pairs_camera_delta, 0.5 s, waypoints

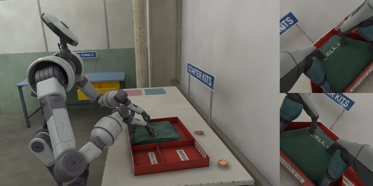R 14 302 1347, 15 94 30, 93 -24 28, 119, tips 21 -13 152, 30 130 154, 6 130 155. L -8 235 1507, 10 95 30, -99 6 12, 119, tips 19 18 149, 30 -130 154, 5 -130 155. Base. Camera 1539, -4 -96 -29

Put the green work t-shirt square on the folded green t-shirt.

R: position x=+9 y=+0 z=+3 rotation rx=+0.0 ry=+0.2 rz=-0.4 thumb thumb_x=+1 thumb_y=-1 thumb_z=+0 index index_x=+0 index_y=+0 index_z=+0 middle middle_x=+0 middle_y=+0 middle_z=+0 | L: position x=+7 y=+20 z=+9 rotation rx=+0.0 ry=+1.0 rz=-3.7 grip=-1 thumb thumb_x=+5 thumb_y=-11 thumb_z=+3 index index_x=+0 index_y=+0 index_z=+0 middle middle_x=+0 middle_y=+0 middle_z=+0 | base forward=+0 left=+0 turn_left=+0.0
